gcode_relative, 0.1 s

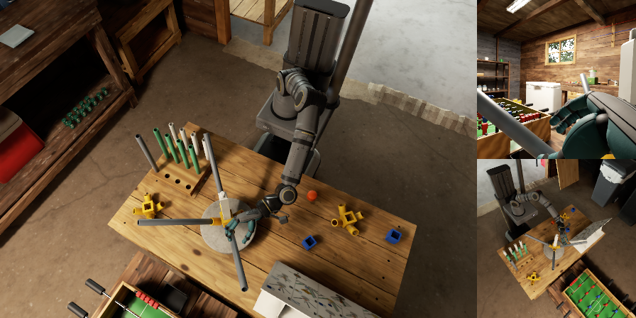R 711 113 938, 81 5 -58, 33 -86 39, 37, tips 9 15 104, 18 64 105, 3 64 106. Base. Camera 927 273 1918, -42 -27 -87, -49 87 -3

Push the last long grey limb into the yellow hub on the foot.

G91 G1 X-2.3 Y8.8 Z15.9 A0.5 B0.2 C1.1 S36.9
